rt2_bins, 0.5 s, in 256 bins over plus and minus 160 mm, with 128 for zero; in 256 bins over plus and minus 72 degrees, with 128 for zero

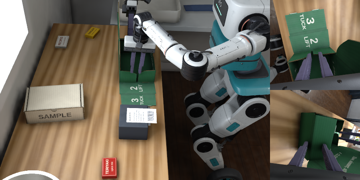R 522 -112 92, 4 71 -70, -2 71 71, 48. L 502 127 77, 8 -6 -100, 100 -1 8, 24. Base. Camera 577 1334 1024, -5 -75 -66, -100 3 3

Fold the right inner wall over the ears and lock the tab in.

0 128 140 104 57 127 128 164 128 128 128 128 128 128 204 128 128 128
